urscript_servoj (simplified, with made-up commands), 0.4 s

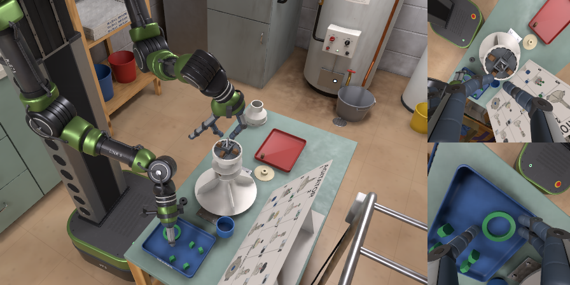R joints -7 -2 79 -40 -63 -102, 463 -236 761, -1 1 -100, -55 83 1, 65, tips 0 -42 145, 12 41 147, -12 40 147. L joints -34 23 94 -35 -94 -129, 561 -31 1045, 0 0 -100, 89 45 0, 57, tips 0 15 145, 12 -17 147, -12 -102 130. Torso joints 736. Base. Camera 814 -681 1722, -29 64 -71, 91 41 0
right: servoj([-0.1229, -0.0425, 1.3792, -0.6930, -1.0974, -1.7849])
right: rq_move(123)
right: set_thumb([0.000, -0.042, 0.145])
right: set_index([0.012, 0.041, 0.147])
right: set_middle([-0.012, 0.040, 0.147])
left: servoj([-0.5984, 0.3990, 1.6439, -0.6025, -1.6395, -2.2446])
left: rq_move(139)
left: set_thumb([0.000, 0.015, 0.145])
left: set_index([0.012, -0.017, 0.147])
left: set_middle([-0.012, -0.102, 0.130])
set_torso([0.736])
set_base([0.000, 0.000, 0.0000])

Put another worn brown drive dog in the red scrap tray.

right: servoj([-0.1222, -0.0427, 1.3794, -0.6922, -1.0966, -1.7855])
right: set_thumb([0.000, -0.042, 0.146])
right: set_middle([-0.012, 0.039, 0.147])
left: servoj([-0.6233, 0.3714, 1.5320, -0.6060, -1.5392, -2.1463])
left: set_middle([-0.012, -0.104, 0.128])
set_base([0.000, 0.000, -0.0001])
